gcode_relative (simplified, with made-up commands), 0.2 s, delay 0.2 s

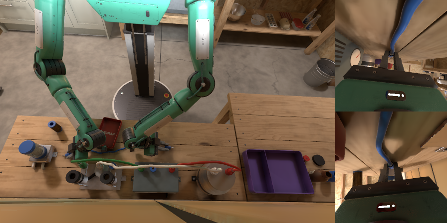R 615 -278 18, 16 -71 -68, 97 23 -2, 16. L 566 179 17, -1 77 -64, -100 -2 0, 16. Base. Camera 805 127 880, -45 6 -89, -1 100 7

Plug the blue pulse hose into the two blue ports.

T1 G91 G1 X-0.2 Y0.3 Z25.1 A3.8 B-4.2 C-2.4 S0.5
T2 G91 G1 X-1.2 Y0.0 Z25.1 A-2.8 B-5.7 C1.2 S0.3
